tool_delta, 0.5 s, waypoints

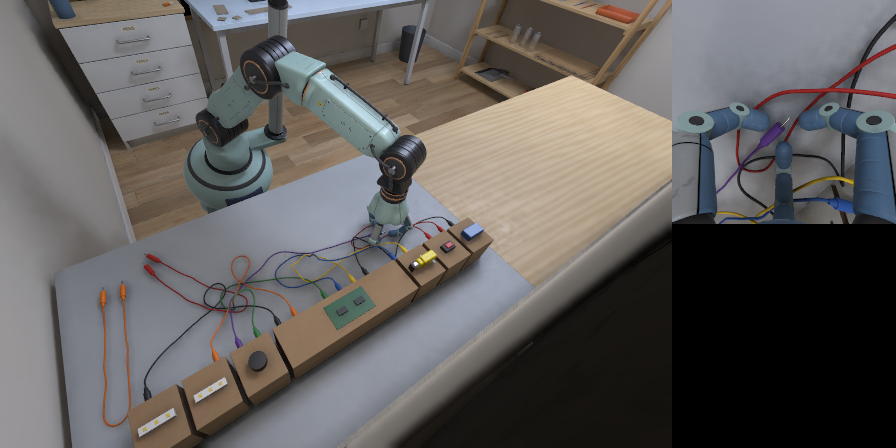R 156 634 482, 0 100 0, 47 -1 -88, 32, tips 0 -24 132, 21 12 133, -21 12 133. Base. Camera 636, 5 78 63, 100 -6 0

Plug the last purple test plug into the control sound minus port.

R487498478496516481499t500500501i499500500m500500500 B500500500
